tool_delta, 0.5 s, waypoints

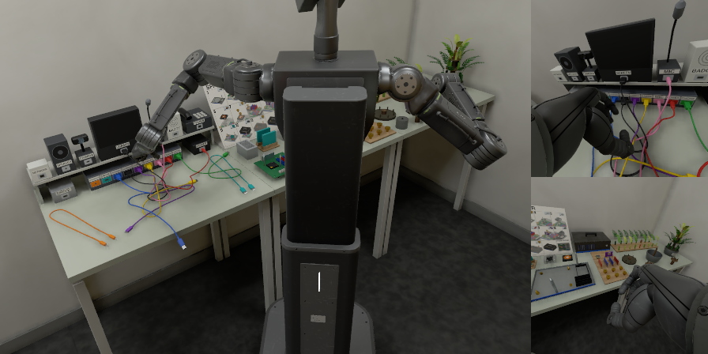R 488 674 1462, -49 87 11, 21 0 98, 8, tips 15 25 91, 15 55 92, 5 36 62, -8 34 56, -18 33 50. L -460 772 1370, 18 87 45, 93 0 -37, 18, tips 14 -18 90, 14 -61 91, 5 -36 63, -9 -34 56, -18 -33 50. Base. Camera 935, -3 54 84, 100 5 0

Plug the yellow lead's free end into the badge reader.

R500499500500500500500 L458518509470496556495t500496499i501507498m500500499r500500499l501500500 B500500500
